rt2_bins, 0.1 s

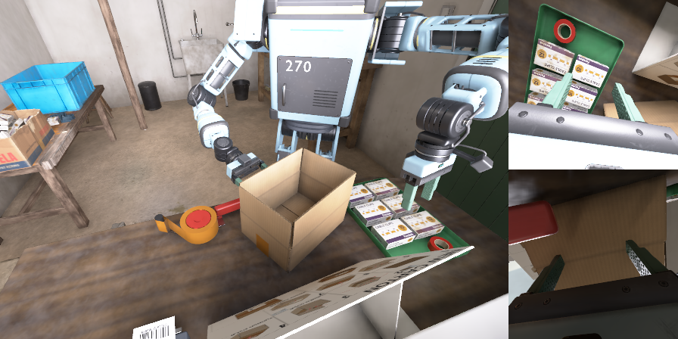R 461 -81 91, 48 85 -21, -87 49 1, 100. L 502 327 172, 8 10 -99, 70 -72 -1, 65. Base. Camera 1029 84 586, -76 -26 -59, -31 95 -2

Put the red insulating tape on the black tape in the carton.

0 128 128 128 128 128 128 23 125 143 118 130 126 122 104 128 128 128
